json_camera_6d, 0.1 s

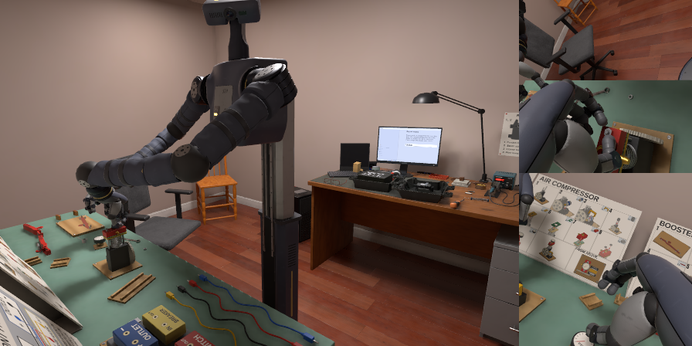R -586 140 1184, 7 92 -38, -53 -29 -80, 46, tips 15 16 124, 24 77 126, 7 77 126, -10 40 66, -21 39 60. L -441 170 1025, 2 98 22, -2 22 -97, 6, tips 19 -30 107, 19 -59 107, 7 -43 64, -10 -40 58, -22 -41 52. Base. Camera 1383, -2 -97 -23
{"right": {"position": [-0.586, 0.140, 1.184], "rotation": [0.843, -0.256, -0.474, -0.534, -0.286, -0.795], "gripper": 0.046, "thumb": [0.015, 0.016, 0.124], "index": [0.024, 0.077, 0.126], "middle": [0.007, 0.077, 0.126], "ring": [-0.010, 0.040, 0.066], "little": [-0.021, 0.039, 0.060]}, "left": {"position": [-0.441, 0.170, 1.025], "rotation": [1.000, -0.011, -0.024, -0.021, 0.222, -0.975], "gripper": 0.006, "thumb": [0.019, -0.030, 0.107], "index": [0.019, -0.059, 0.107], "middle": [0.007, -0.043, 0.064], "ring": [-0.010, -0.040, 0.058], "little": [-0.022, -0.041, 0.052]}, "base": [0.000, 0.000, 0.000]}

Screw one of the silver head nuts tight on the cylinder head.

{"right": {"position": [-0.586, 0.140, 1.183], "rotation": [0.843, -0.255, -0.474, -0.534, -0.286, -0.796], "gripper": 0.046, "thumb": [0.015, 0.016, 0.124], "index": [0.024, 0.077, 0.126], "middle": [0.007, 0.078, 0.125], "ring": [-0.010, 0.040, 0.066], "little": [-0.021, 0.039, 0.060]}, "left": {"position": [-0.440, 0.170, 1.024], "rotation": [0.896, -0.122, 0.427, 0.443, 0.199, -0.874], "gripper": 0.007, "thumb": [0.018, -0.030, 0.106], "index": [0.018, -0.061, 0.107], "middle": [0.007, -0.043, 0.065], "ring": [-0.010, -0.040, 0.058], "little": [-0.022, -0.040, 0.052]}, "base": [0.000, 0.000, 0.000]}
